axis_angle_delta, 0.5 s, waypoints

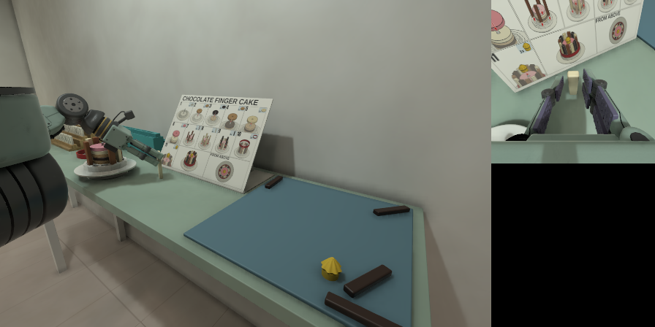R 687 200 80, 57 -55 -62, -69 -72 0, 34. Base. Camera 129 -324 295, 89 33 -32, 35 -94 2

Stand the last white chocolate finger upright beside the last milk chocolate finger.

position: 0.9 -0.7 1.0; rotation: 0.67 0.35 -0.65 53.2
base: 0.0 0.0 0.0
